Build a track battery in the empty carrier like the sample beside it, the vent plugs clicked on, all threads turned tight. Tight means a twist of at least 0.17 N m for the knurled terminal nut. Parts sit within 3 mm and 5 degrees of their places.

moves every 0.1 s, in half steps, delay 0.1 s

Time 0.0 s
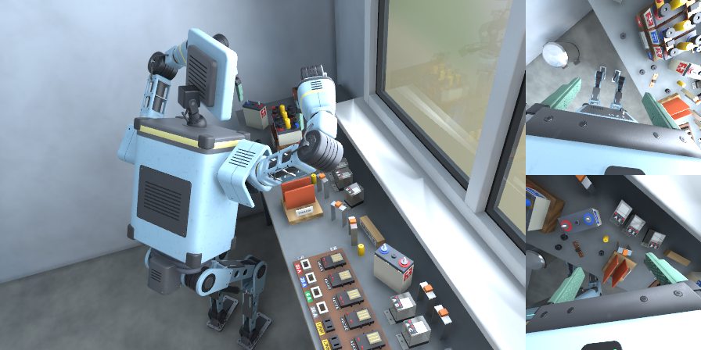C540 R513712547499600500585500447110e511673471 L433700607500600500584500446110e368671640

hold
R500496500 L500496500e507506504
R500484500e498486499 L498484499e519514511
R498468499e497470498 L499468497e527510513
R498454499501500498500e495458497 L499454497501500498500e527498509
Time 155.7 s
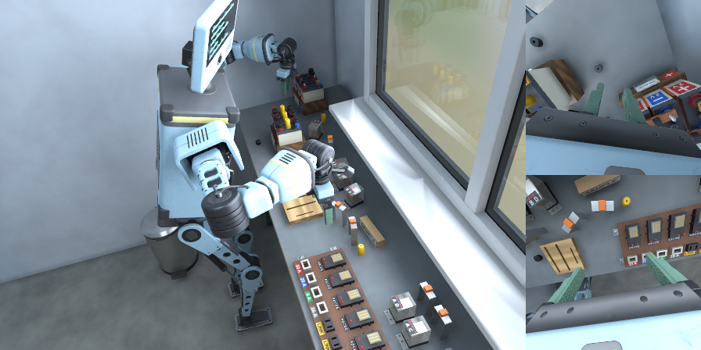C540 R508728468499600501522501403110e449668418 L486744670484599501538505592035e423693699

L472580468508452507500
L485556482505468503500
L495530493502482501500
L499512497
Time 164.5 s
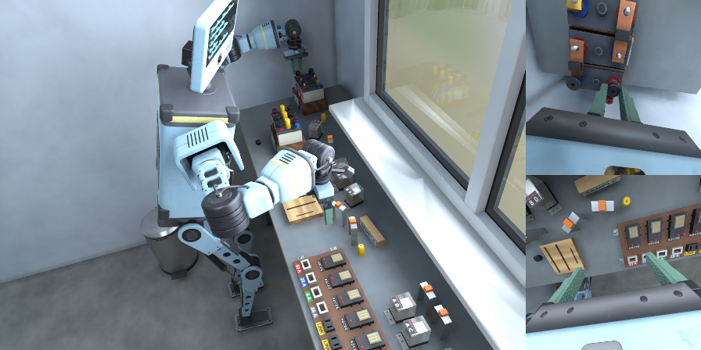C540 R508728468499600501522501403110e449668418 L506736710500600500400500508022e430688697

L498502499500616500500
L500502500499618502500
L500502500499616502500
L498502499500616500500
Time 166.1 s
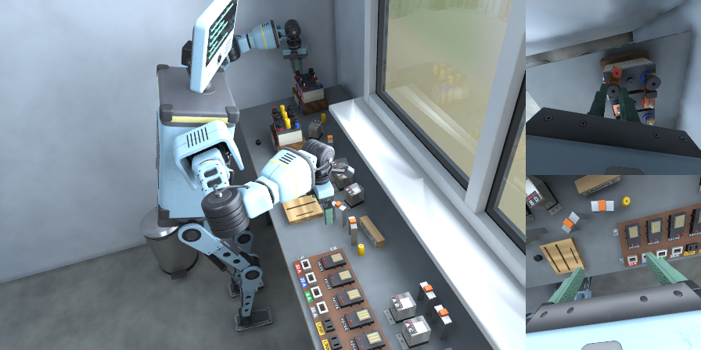C540 R508728468499600501522501403110e449668418 L506736710501600499591499458022e429688697

L500504500500618500500
L500504500500608500510
L500504500500570500509
hold
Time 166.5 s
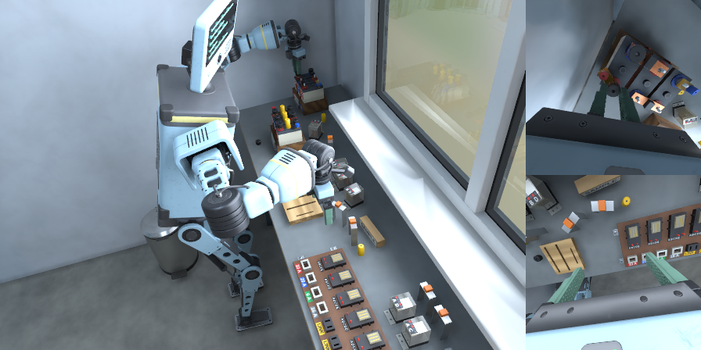C540 R508728468499600501522501403110e449668418 L506736710500600499539499408022e430688697

L500498500500504500500
L500498500500492500500
L500496500500452500500
L500494500500410500500
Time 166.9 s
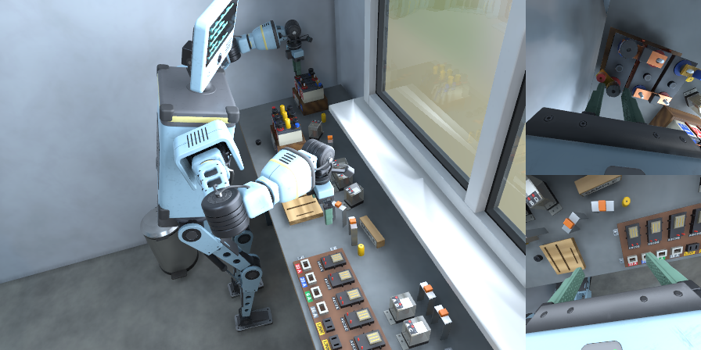C540 R508728468499600501522501403110e449668418 L506736710500600499534499406031e430688697

L500496500500390500500e502492501
L500498500500386500500
L500500500500384500500
L500500500500386500500
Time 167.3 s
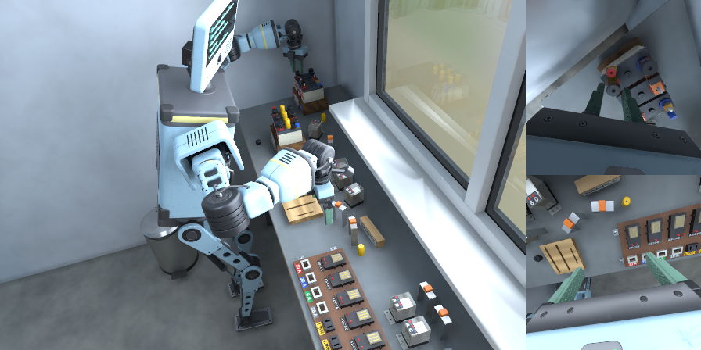C540 R508728468499600501522501403110e449668418 L506735710500600499592499460031e429688697

L500500500500388500500
L500500500500386500500
L500500500500384500500
L500500500500386500500
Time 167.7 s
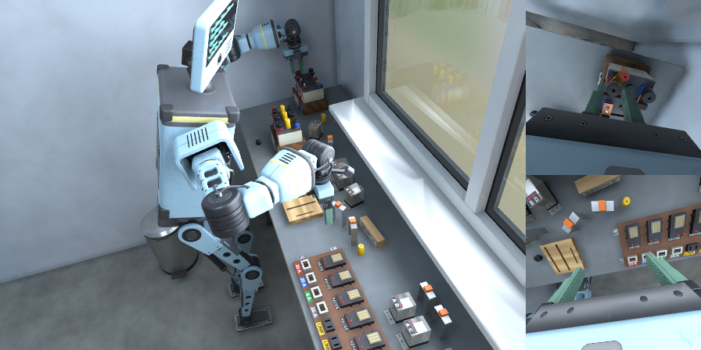C540 R508728468499600501522501403110e449668418 L506735710500600500591500542031e429688697

L502500501500386500500e498494499
L502500501500386500500
L500500500500386500500
L498502499500386500500
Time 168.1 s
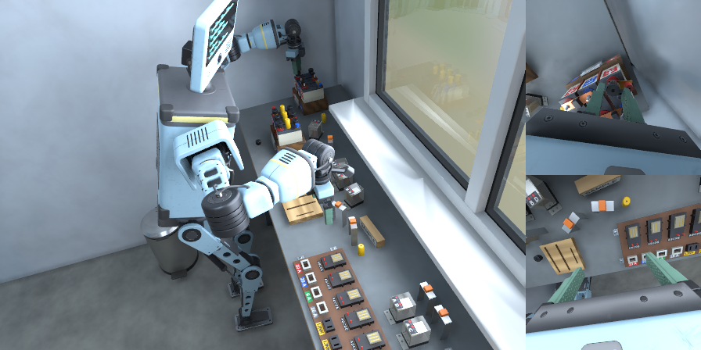C540 R508728468499600501522501403110e449668418 L506735710500600500527500596031e430688697

L500500500500386500500
L500500500500386500500
L500500500500386500500
L500500500500386500500
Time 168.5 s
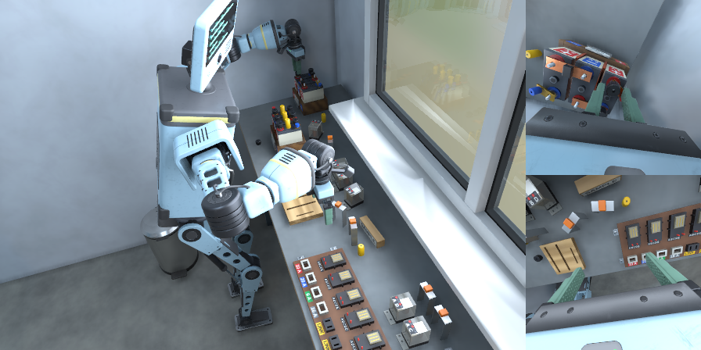C540 R508728468499600501522501403110e449668418 L506735710500600500455500589031e430688697

L500500500500386500500e500494500
L500500500500386500500
L500500500500386500500
L500502500499386502500
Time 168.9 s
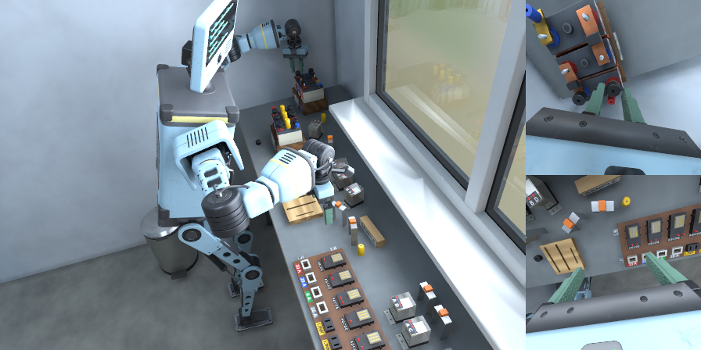C540 R508728468499600501522501403110e449668418 L506735710500600500401500514031e430688697

L500500500500386500500
L500502500500386500500
L500504500500386500500
L500502500500386500500
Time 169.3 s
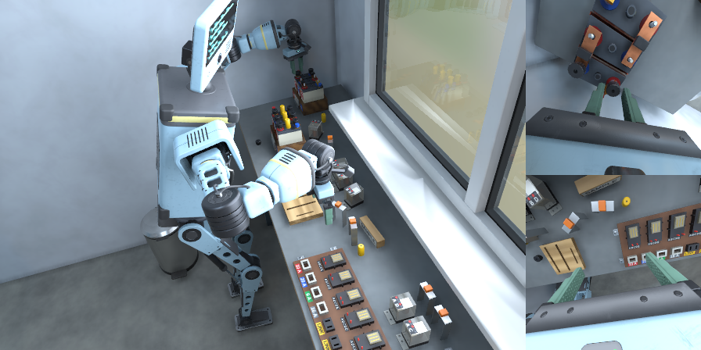C540 R508728468499600501522501403110e449668418 L506736710500600500424500435031e430689697

L500500500500386500469e502494501
L500500500500420500500
L500500500500464500500
hold
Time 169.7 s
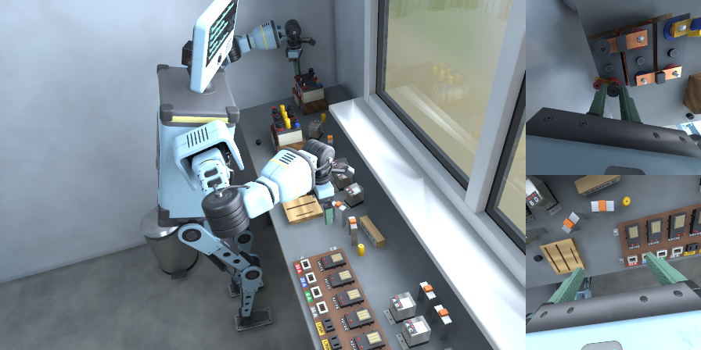C540 R509728468499600501522501403110e449668418 L506736710500600500479500402023e430688697

hold
hold
L500500500500548500500
L500500500500596500500
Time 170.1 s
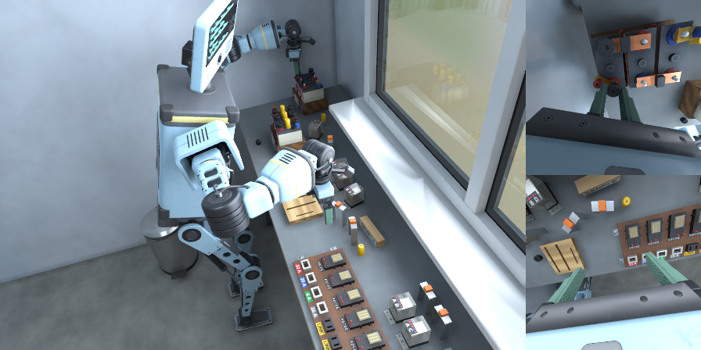C540 R509728468499600501522501403110e449668418 L506736710500600500470500405023e430689697

L498500499500614500500
L498500499500614500500
L500500500499614502500
L500500500499614502500
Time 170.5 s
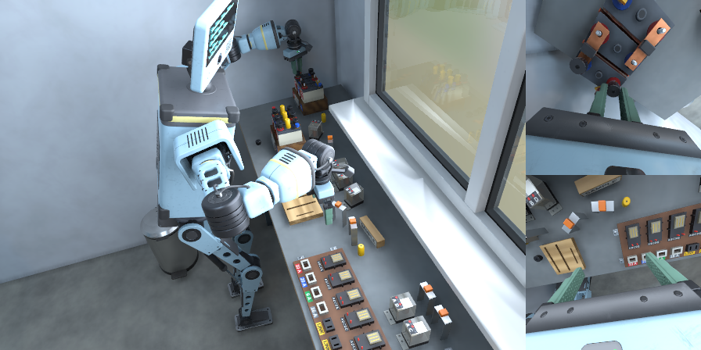C540 R509728468499600501522501403110e449668418 L506736710500600500408500460022e430689697

L500500500500614500500
L500500500500614500500e497494501
L500500500500614500500
L500500500500614500500
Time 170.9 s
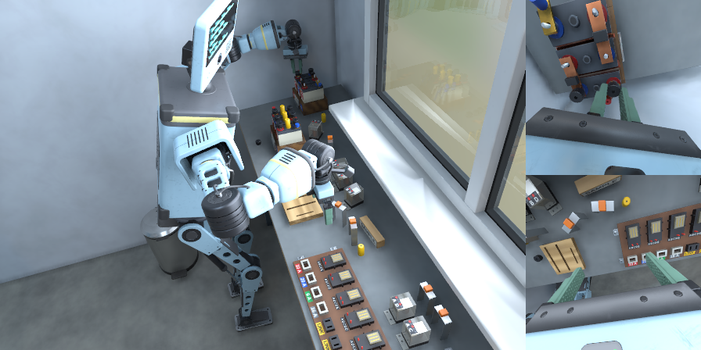C540 R508728468499600501522501403110e449668418 L506736710500600500409500542022e430688697

L500500500500616500500
L500500500500614500500
L500500500500614500500
L500500500500614500500
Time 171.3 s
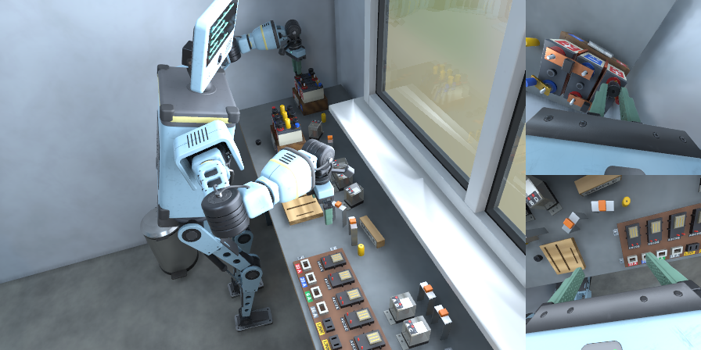C540 R508728468499600501522501403110e449668418 L506736710500600500473500596022e430689697

L500500500500614500500e500494500
L500500500500614500500
L500500500500614500500
L500500500500616500500
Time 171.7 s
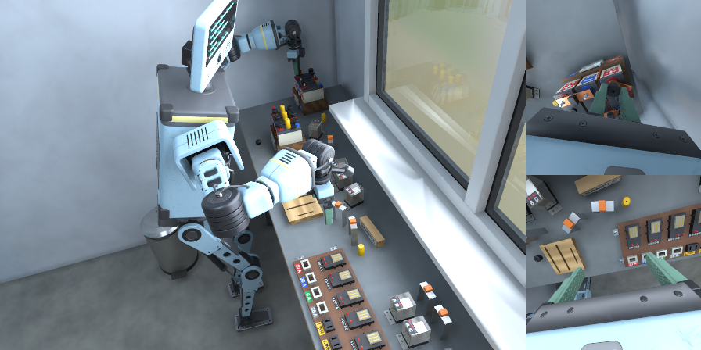C540 R508728468499600501522501403110e449668418 L506736710501600500545500589022e429688697

L500500500500616500500
L500500500500614500500
L500500500500614500500
L500500500500614500500
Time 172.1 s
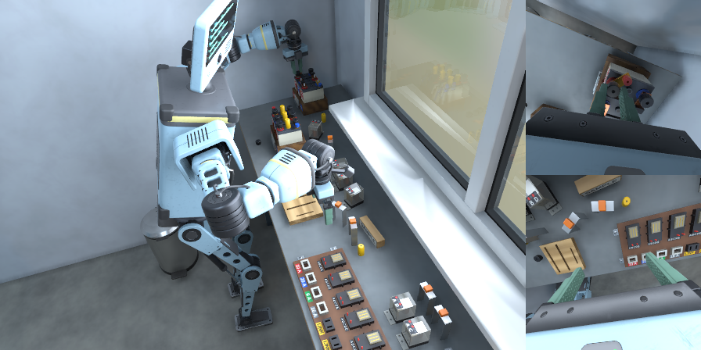C540 R509728468499600501522501403110e449668418 L506736710501600500599499514022e429689697

L500500500500614500500e500494500
L500500500500614500500
L500500500500616500500
L498500499500614500500
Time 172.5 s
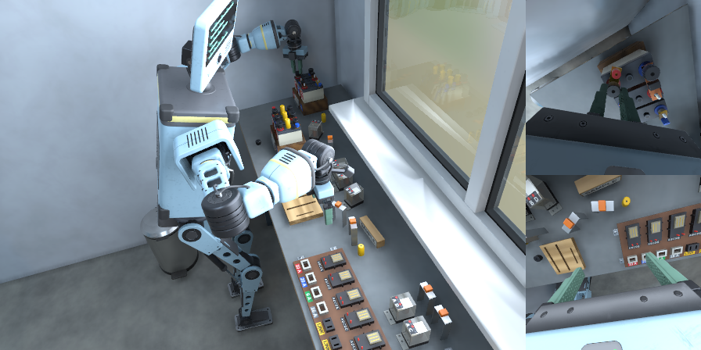C540 R509728468499600501522501403110e449668418 L506736710500600499576499435022e430688697

L498500499500612500510
L500500500500582500509
L500500500
L501500498500474500500
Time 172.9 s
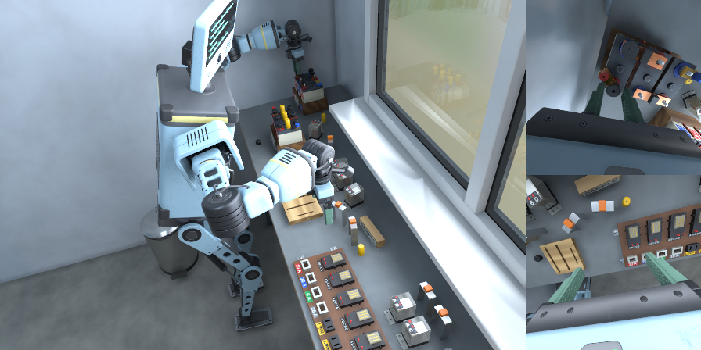C540 R508728468499600501522501403110e449668418 L506736710500600499528499404031e430688697

L500498500500420500500
L500496500500392500500e502494501
L500498500500388500500
L500500500500386500500
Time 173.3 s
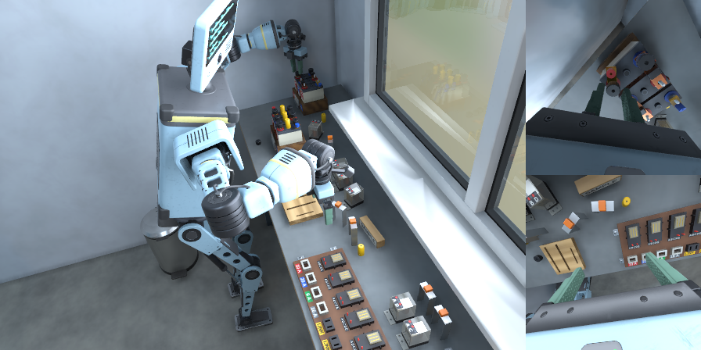C540 R509728468499600501522501403110e449668418 L506736710500600499577499436031e430688697

L500500500500386500500
L500500500500386500500
L500500500500386500500
L500500500500386500500e500496500
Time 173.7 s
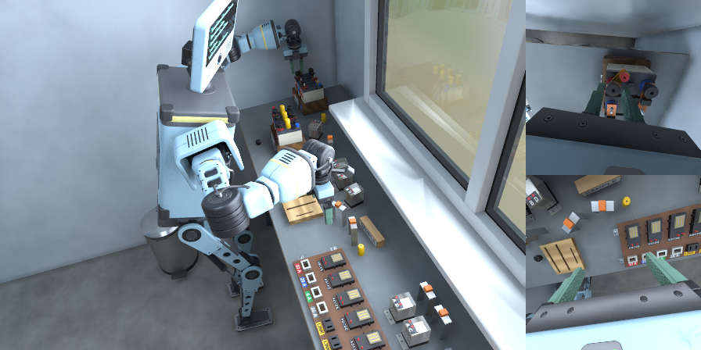C540 R508728468499600501522501403110e449668418 L506736710500600500596500526031e429689697

L500500500500386500500
L500500500500386500500
L500502500500386500500
L500500500500386500500
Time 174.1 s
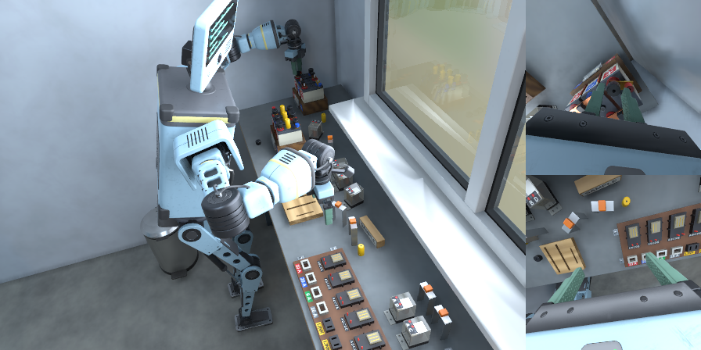C540 R508728468499600501522501403110e449668418 L506736710500600500544500590031e430688697

L500500500500386500500
L500500500500386500500e500494500
L500500500500386500500
L499498502500386500500
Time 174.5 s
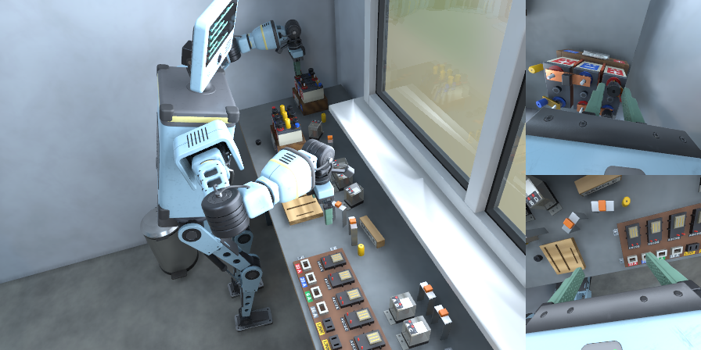C540 R508728468499600501522501403110e449668418 L506736710500600500461500592031e430688697

L500500500500386500500
L500500500500386500500
L500500500502384501500
L500500500502386501500
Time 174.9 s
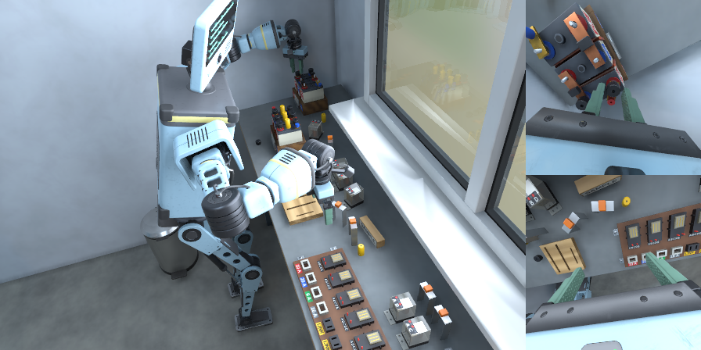C540 R508728468499600501522501403110e449668418 L506736710500600500405500531031e430689697

L501500498500386500500
L500500500500386500500e500496500
L500502500500386500500
L500502500500384500500
